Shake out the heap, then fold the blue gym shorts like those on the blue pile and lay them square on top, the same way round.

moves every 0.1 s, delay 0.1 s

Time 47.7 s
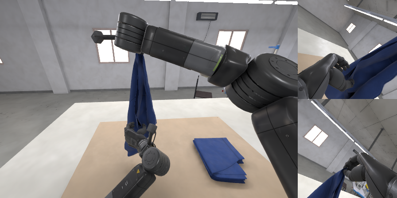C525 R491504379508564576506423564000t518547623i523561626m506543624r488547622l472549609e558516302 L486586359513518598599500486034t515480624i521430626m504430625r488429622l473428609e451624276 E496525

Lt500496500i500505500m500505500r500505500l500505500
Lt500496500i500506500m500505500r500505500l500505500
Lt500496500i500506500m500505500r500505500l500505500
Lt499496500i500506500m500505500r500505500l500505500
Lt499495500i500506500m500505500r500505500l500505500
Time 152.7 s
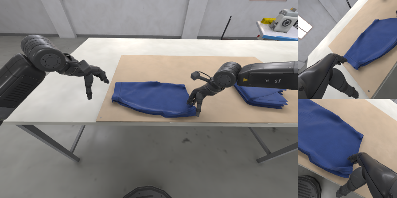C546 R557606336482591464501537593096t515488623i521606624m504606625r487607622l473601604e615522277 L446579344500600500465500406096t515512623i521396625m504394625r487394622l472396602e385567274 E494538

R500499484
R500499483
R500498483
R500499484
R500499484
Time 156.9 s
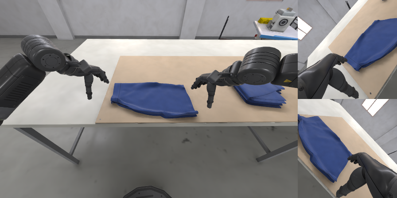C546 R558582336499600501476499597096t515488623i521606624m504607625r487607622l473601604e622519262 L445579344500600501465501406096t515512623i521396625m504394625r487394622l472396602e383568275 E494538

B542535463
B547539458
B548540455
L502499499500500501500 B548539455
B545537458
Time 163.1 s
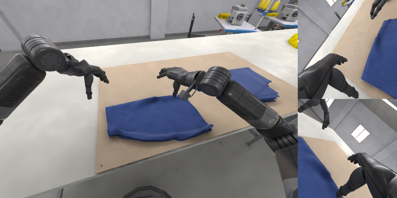C546 R521584350482592534436463567096t515488623i521606624m504607625r487607622l473601604e607580285 L446579344500600500465500406096t515512623i521396625m504394625r487394622l472396602e385567274 E494538

R482503478490478488500e483490519
R483500477491476489500e483490518
R485496476492476491500e484490516
R487494476494477492500e485489515
R489492477495477493500e486489513
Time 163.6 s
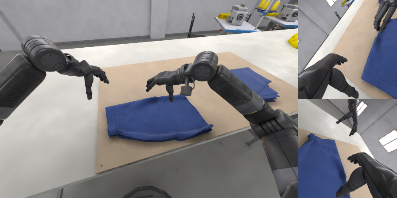C546 R512585338493599512408489537096t515488623i521606624m504607625r487607622l473601604e599575294 L446580344500600500465500406096t515512623i521396625m504394625r487394622l472396602e385567274 E494538

R491492479495478495500e487490512
R492490480496479496500e488490510
R495491482497482497500e489492508
R496490484497484498500e491492507
R497492485497486498500e492493506
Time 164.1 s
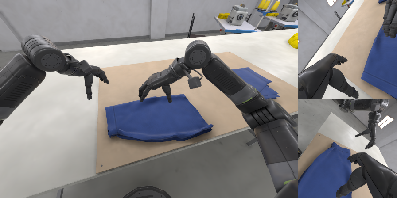C546 R508581327499600503400499501096t515488623i521606624m504607625r487607622l473601604e593570299 L446580344500600500465500406096t515512623i521396625m504394625r487394622l472396602e385567274 E494538

R497493488498488499500e493494506
R498493491499490500500e494495504
R499495493499493500500e496497503
R500496495499496500500
R500499497
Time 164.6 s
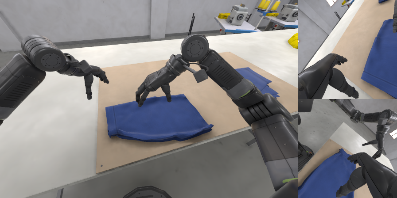C546 R507578322500600500402500482096t515488623i521606624m504607625r487607622l473601604e591567301 L446579344500600500465500406096t515512623i521396625m504394625r487394622l472396602e385567274 E494538

hold
hold
hold
E504504
E515517
E526529
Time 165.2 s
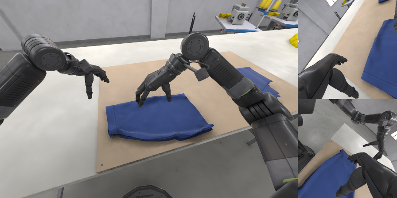C547 R508578322500600500401500483096t515488623i521606624m504607625r487607622l473601604e592567300 L448579345500600500463500407096t515512623i521396625m504394625r487394622l472396602e386567276 E495539

E525529
hold
hold
hold
hold
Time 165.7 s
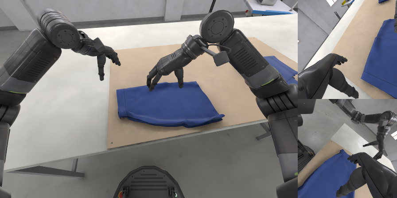C553 R517576322500600500400500492096t515488623i521606624m504607625r487607622l473601604e598565293 L458577350500600500455500411096t515512623i521396625m504394625r487394622l472396602e391565287 E500545

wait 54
R491502498t500509501i500491501m500495500r500495500l499495503 L501501498500507500500t500491501i500504500m500505500r500505500l500503502
R481505496500499500500t500515501i500485501m500489500r500489500l500490505 L501503498500513500500t500485501i500510500m500511500r500510500l500508504
R476507495t500515501i500486501m500488500r500489500l500489504 L500504498500516500500t500485501i500510500m500512500r500511500l500509504
R477506496501499500500t500513500i500488500m500488500r500489500l500489502 L500504498500517500500t500488500i500507499m500512500r500511500l500508504
R478506496501499500500t500513500i500488500m500488500r500489500 L501504498500517500500t500487500i500508499m500512500r500511500l500506503
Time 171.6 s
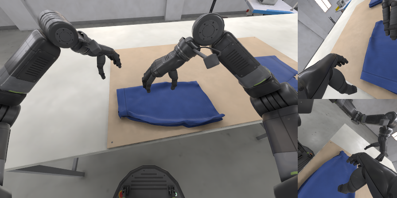C553 R509578321500600500400500491074t515503624i521590626m504595625r488595622l473589609e592566296 L459578350500600500439500420075t515497624i521408626m504405625r488405622l472404606e390566286 E500545

R478507495t500506500i500489500m500488500r500489500l500495500 L502504498500516499500t500494500i500511500m500512500r500511500l500510502
R477507495500499500500t500505500i500495500m500489500r500489500l500496500 L502504498500516499500t500494500i500511500m500511500r500511500
R477506496500499500500t500503500i500497500m500495500r500495500 L501504498500516500500i500505500m500505500r500505500l500505500
R478506496500499500500t500503500m500496500r500495500 L501504498500516500500t500497500i500504500m500503500r500504500l500505500
R478507496500499500500i500497500m500499500 L502504498500516500500t500499500i500502500
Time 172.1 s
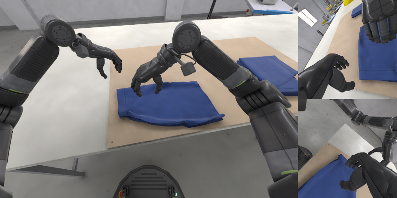C553 R497582320500600500401500489050t515514624i521578626m504580625r488581622l473581609e584568300 L459581349500600500418500442050t515486624i521420625m504421625r488419622l472416609e391568287 E500545

R478507495t500508499i500495499m500497499 L502504498500517500500t500492499i500506499m500504499
R478506495501499500500t500501500i500499500m500499500 L501503498500517500500t500499500i500501500m500501500
R478506496501499501500i500502500 L501503498500516500500i500499500
R478507496 L502505498500515500500
R480510497501499500500 L503509497499511500500
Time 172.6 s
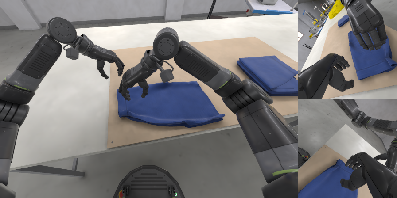C553 R485586318500600500401500487046t515516624i521577625m504577625r488578622l473581609e574569302 L459584349500600500405500469045t515483624i521423625m504423625r488421622l472420609e395569289 E500545

R482513498502498500500 L503514496498506500500
R484514499503498501500 L503517496497503499500
R484514498504499501500 L503518496497503499500
R483514498504499501500 L503517497497503499500
R483515499503499501500e489504500 L503517496498503500500
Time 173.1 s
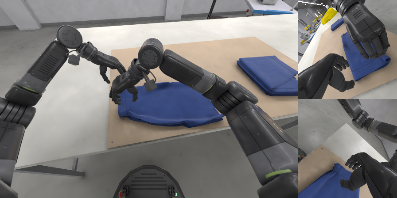C553 R475594318500600505401501485047t515516624i521577625m504577625r488578622l473581609e567573303 L461592347501600495402500479046t515484624i521422625m504423625r488421622l472420609e396573288 E500545

R484514499503499501500 L503517496498502500500
R485513499503499501500 L503516496497502499500
R491508499 L502509498
R497502499 L501502499500501500500
hold
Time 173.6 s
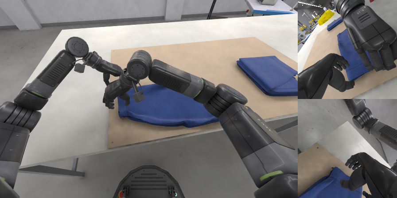C553 R467600318499600509401500483047t515516624i521577625m504577625r488578622l473581609e563574303 L461600346502600491401501483046t515484624i521422625m504423625r488421622l472420609e397576288 E500545

hold
hold
hold
R502499500 L502498499
hold
R502498499
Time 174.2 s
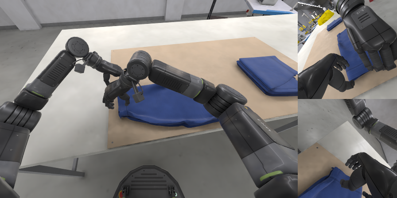C553 R468600318499600509401500484047t515516624i521577625m504577625r488578622l473581609e563575303 L462600346502600492401500483046t515484624i521422625m504423625r488421622l472420609e397576288 E500545

hold
hold
hold
R501508500 L501508498
R501516500 L502516499e499504497
R500521499 L502521499
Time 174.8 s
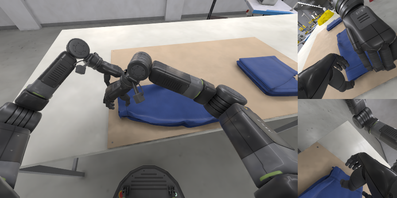C553 R468604319499600509401500484047t515516624i521577625m504577625r488578622l473581609e564576302 L462604346502600492401500483046t515484624i521422625m504423625r488421622l472420609e397578287 E500545

R500519499 L501518499
R501516499 L501515499
R501511499 L501511499
R500508499 L502508499
R501508499 L502508499
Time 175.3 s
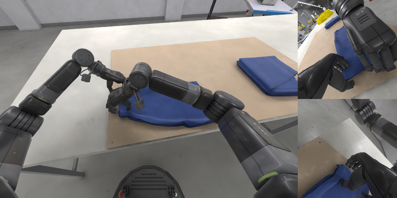C553 R467612319499600509401500484047t515516624i521577625m504577625r488578622l473581609e564581300 L462611346502600492401501483046t515484624i521423625m504423625r488421622l472420609e397580286 E500545

R501505499
L500505499499500501500m500498501r500501500
Lm500497501
L500505499m500497502
Rt501501500i500499500m500499500r500498500l500499500 Lt500499500i500500501m500498502r500502500l500501500
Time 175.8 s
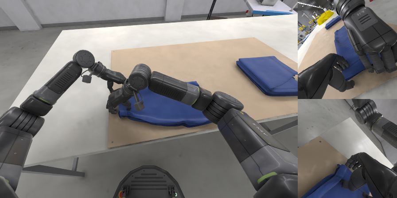C553 R467612319499600509401501484047t514515624i521577625m504577625r488578622l473581609e563581301 L462612347503600492401502483045t515484624i521423625m504424624r488422622l472420609e397581286 E500545

Rt501505500i500495500m500495500r500495500l500495500 Lt500495500i500504500m500503501r500505500l500505500
Rr500495500l500495500 Li500505500m500503501r500505500
Ri500495500m500495500r500494500l500495500 Lt500495500i500506500m500503501r500505500l500505500
Ri500495500m500495500r500494500l500495500 Lt500496500m500503501r500505500l500505500
Rt501504500i500495500m500495500r500494500l500495500 Lt500496500i500505500m500503501r500506500l500505500
Rt501505500i500495500m500495500r500494500l500495500 Lt500496500i500506500m500503501r500506500l500505500
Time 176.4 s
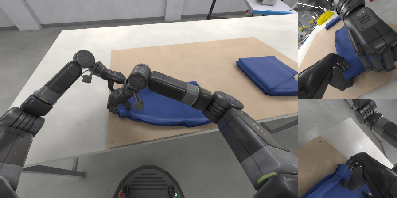C553 R467612319499600509401501484038t514517624i521570625m504570625r488569622l472573609e563581301 L463611347503600492401502483034t515478624i521428626m504429624r488428622l472427609e397581286 E500545

Ri500495500m500495500r500494500l500495500 Lt500496500i500506500m500503501r500506500l501505500
Ri500495500m500495500r500494500l500495500 Lt500495500i500507500m500503501r500506500l501505500
Rt501501500i500495500m500495500r500494499l500495500 Lt500495500i500508499m500503501r500506499l500505500
Ri500495500m500495500r500494499l500495500 Lt500495500i500508499m499503501r500506499l500505500
Ri500495500m500495500r500494500l500495500 Lt499495500i499508499m499503501r500506500l500505500
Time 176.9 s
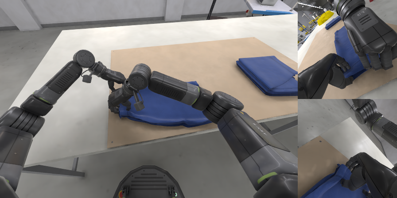C553 R467612319499600509401501484030t514517624i521562625m504562625r487560622l472565609e563581301 L463611347503600492401502483022t516471625i522435626m505434624r487436622l472435609e397581287 E500545

Ri500494500m500495500r500495500l500495500 Lt499495500i499502500m500503501r500505500l500505500
Ri500494500m500495500r500495500l500495500 Lt499495500m500503501r500505500l500505500
Ri500494500m500494500r500494500l500495500 Lt500494499m500504500r500506500l500505500
Ri500493499m500494499r500494500l500495500 Lt500493499i500501499m500499500r500506500l500505500
Ri500493499m500494499r500494499l501495500 Lt500493499r500506499l500505500
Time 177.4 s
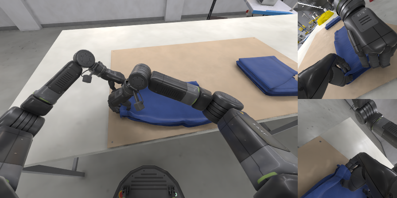C553 R467612319499600509401501484023t514517624i521555626m504554626r487552622l472557609e563581301 L463611347503600492401502483014t515466625i521436626m504438625r487443622l472443609e397581287 E500545

Ri500493499m500494500l501495500 Lr500507499l500506500
Rm500495500l500495500 Lt499494500m500498501r501507499l500505500
Rt501515499i499494498m500498499l500496500 Lt500490497i500506499m500500501r501495499l500493500
Rt503529495i498490496m501495497 Lt502477491i499513496m500505499r501494499l501491500
Rt504540488i498485492m501492495 Lt503468484i499519494m500508498r500496500l501493500
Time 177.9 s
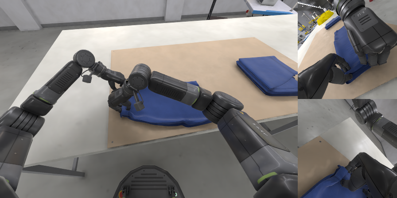C553 R467612319499600509401501484012t514520624i521546624m504547625r487549622l472549609e563581301 L463611347503600492401501483007t516459624i521437626m504437624r487446621l472445610e397581287 E500545

Rt505536487i498485492m501491496 Li499517494m500508498
Rt505530488
Rt505530488i498484492
Rt505531488
hold
hold
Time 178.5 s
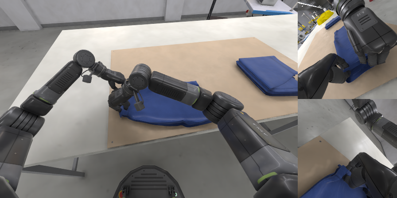C553 R467612319499600509401500484000t513531623i521546624m503545625r487548621l472549609e563581301 L463611347503600492401501483000t516451621i521440625m504440624r487445621l473441610e397581287 E500545

R502497500500500501500 L500498499499500502500
R504490500499500502500 L502491500499500503500
R505484500499500502500t505531487 L504486500499500503500r500499500
R506481499500500503500 L505481499499500503500
R507478499500500503500 L507478499500500503500
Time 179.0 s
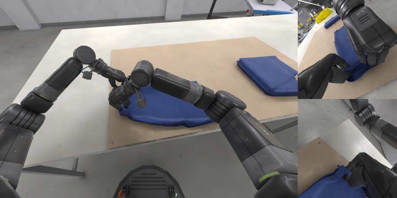C553 R469607319496600508401497483000t513532623i521546624m503546625r487548621l472549609e566579300 L464607346499600491401497483000t516451621i521440625m504441624r487444622l473441610e399578288 E500545

R509478500500500503500 L508477500500500503500
R508477500 L509478501
R508478501499500502500 L508478501499500502500
R508477501499500502500 L508477501500500503500
R508479500499500502500 L508479500500500503500m500505498
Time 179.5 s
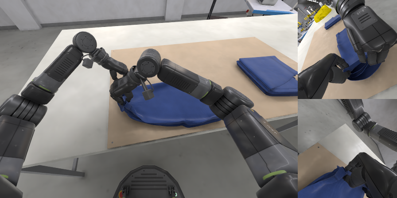C553 R473595320492599508402493484000t513532623i521546624m503546625r487548621l472549609e569575301 L467595347494599490402493484000t516451621i521440625m504441624r487443621l473441610e402572293 E500545

R506486499 L506486499
R503495499500500501500
hold
R500500499
hold
hold
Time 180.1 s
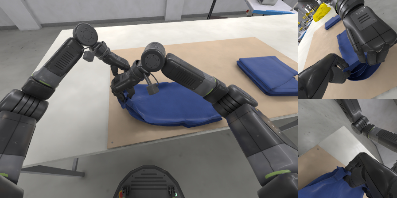C553 R474592320490599507402491483000t513532623i521546624m503546625r487548621l472549609e570575302 L469592347493599490402491483000t516451621i520440625m504441624r487443621l473441610e404570295 E500545

hold
R500500499
hold
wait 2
R508488500500500501500 L507488501500500502500
R514478501500500503500 L514478502499500503500
